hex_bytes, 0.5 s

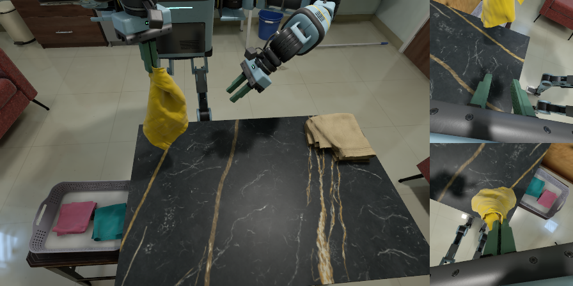R -152 336 470, -4 99 -12, -72 -11 -68, 2. L 62 498 553, -68 72 -16, -23 1 97, 34. Base. Camera 1471, 1 81 58, 100 -1 0

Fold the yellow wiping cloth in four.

8037F88017E07A1AC2FF68EF7938678499D97D1B14800800800
